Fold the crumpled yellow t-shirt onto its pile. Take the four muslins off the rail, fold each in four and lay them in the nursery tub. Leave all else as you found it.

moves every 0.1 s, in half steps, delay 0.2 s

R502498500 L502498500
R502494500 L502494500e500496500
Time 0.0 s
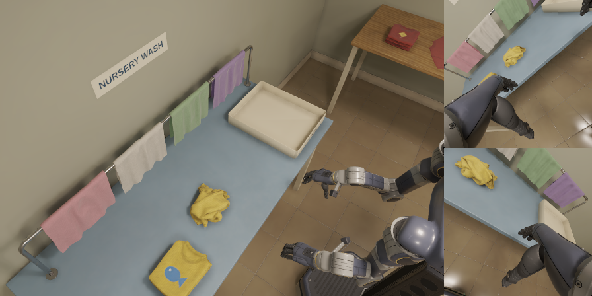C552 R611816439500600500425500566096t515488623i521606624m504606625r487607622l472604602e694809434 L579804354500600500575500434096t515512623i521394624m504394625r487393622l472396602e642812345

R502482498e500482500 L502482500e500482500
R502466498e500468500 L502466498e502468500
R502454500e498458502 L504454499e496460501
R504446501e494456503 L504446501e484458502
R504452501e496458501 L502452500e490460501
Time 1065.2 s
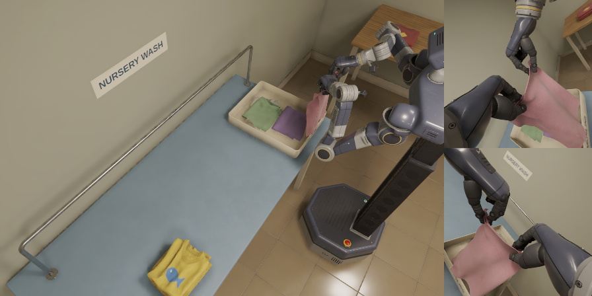C552 R638754561471596505406471515000t519535625i524551626m508548626r490543556l478542551e716730621 L622755537485592536501537407000t519464625i524448626m505453625r490458556l478458551e625791477

hold
hold
hold
hold
hold
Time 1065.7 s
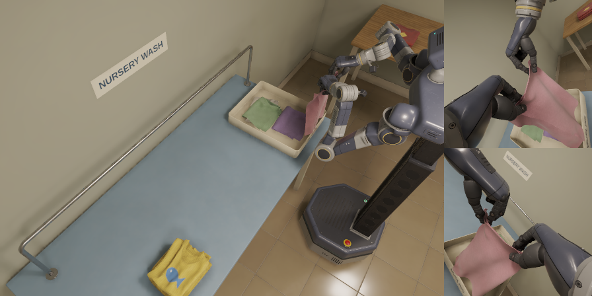C552 R638754561471596505406471515000t519535625i524551626m508548626r490543556l478542551e716730621 L622755537485592536501537407000t519464625i524448626m505453625r490458556l478458551e625791477

hold
hold
R515500492500502498500 L515502492
R528500488 L528504486502502500500
R530500486500502498500 L530506484
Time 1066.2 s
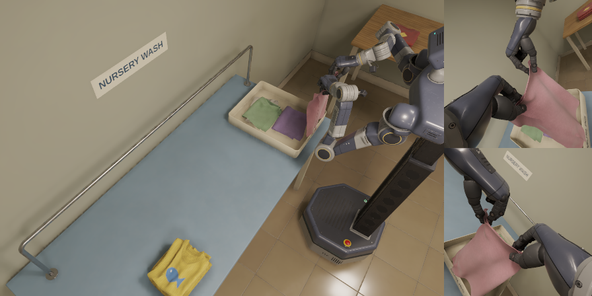C552 R638754561471596505406471515000t519535625i524551626m508548626r490543556l478542551e716729621 L623755537485592536501537407000t519464625i524448626m505453625r490458556l478458551e625791477

R528500488501504496500 L528508486502502500500
R523502491501504496500 L526512489502502500500
R521506495499502496500 L521514493502502500500
R519512497499502496500 L519520495
R516520498 L519524497
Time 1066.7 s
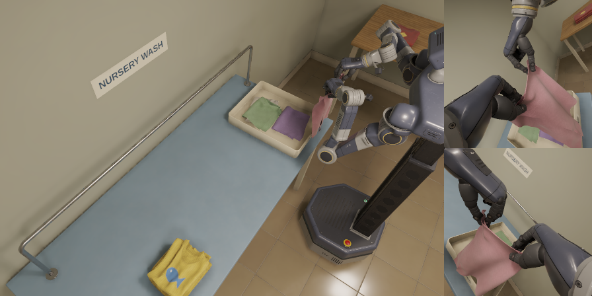C552 R645755558474596505405473518000t519535625i524551626m508548626r490543556l478542551e716728621 L630758534485591538499539408000t519464625i524448626m505453625r490458556l478458551e630796475

R514524500500500498500 L514526498
R510526501500500498500e514512504 L508526499498500500500
R506526503e514510502 L504528501496498499500
R502526502 L502530502
R499530504 L499530504496498499500
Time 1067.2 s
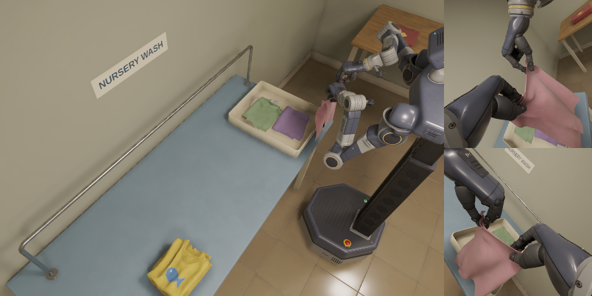C552 R649761558476597505405476519000t519535625i524551626m508548626r490543556l478542551e718731622 L634765534485592538500538407000t519464625i524448626m505453625r490458556l478458551e639802471

R499528504 L498528502
R502516502 L498518500498498502500
hold
R500500498
hold
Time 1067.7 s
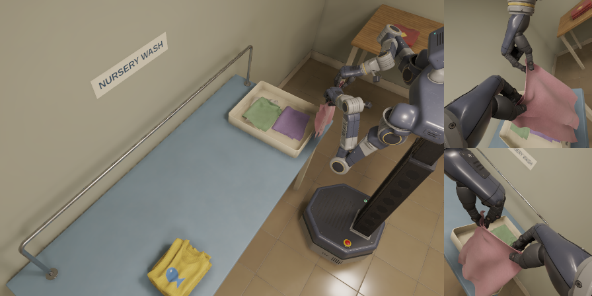C552 R648767559476597505405476519000t519535625i524551626m508548626r490543556l478542551e720735622 L634771535485592535501536407000t519464625i524448626m505453625r490458556l478458551e646805469

hold
hold
hold
hold
hold
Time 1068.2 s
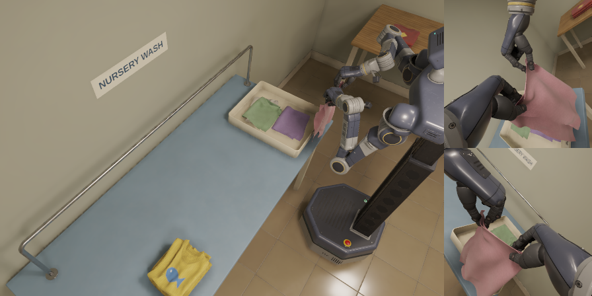C552 R648767559476597505405476519000t519535625i524551626m508548626r490543556l478542551e719735622 L634771535485592535501536407000t519464625i524448626m505453625r490458556l478458551e646805469

hold
hold
hold
R507484495 L503486496502502500500
R511470491500500498500 L507476493502504500500
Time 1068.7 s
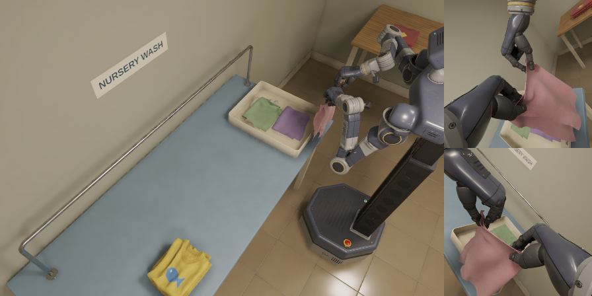C552 R648767559476597505405476519000t519535625i524551626m508548626r490543556l478542551e719735622 L634771535485592535501536407000t519464625i524448626m505453625r490458556l478458551e646805469

R513472492 L509476491502504500500
R513478492500500498500 L507482491502504500500
R513484492501500496500e496482499 L507488491502504500500
R511488491e496484499 L509492491502504500500
R511492491498500498500e500492500 L509494491502504500500
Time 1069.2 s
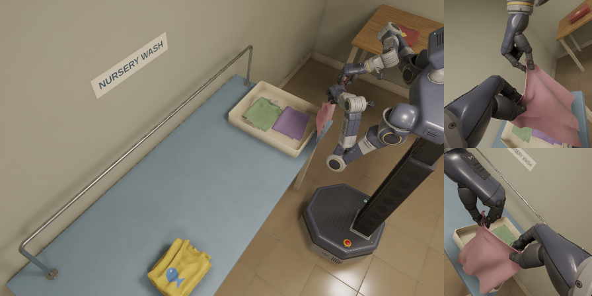C552 R652762557478598505404478519000t519535625i524551626m508548626r490543556l478542551e717730622 L636766534486592538498538407000t519464625i524448626m505453625r490458556l478458551e641802471

R511498491 L507498491500504500500
R511508491 L507506491
R511514491 L509512491498500500500
R507510495
L503502496498500502500
